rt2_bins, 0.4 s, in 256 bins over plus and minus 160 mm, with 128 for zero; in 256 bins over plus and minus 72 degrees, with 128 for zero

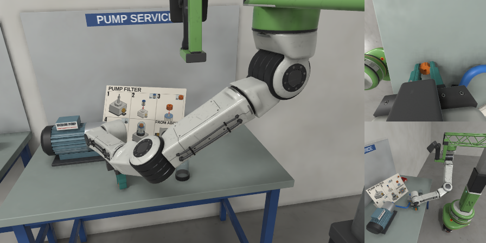R 611 441 865, 0 0 -100, 96 27 0, 26. Base. Camera -266 331 1508, 90 -14 -42, -16 -99 -3

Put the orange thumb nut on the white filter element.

0 136 119 168 127 128 142 255 128 128 128
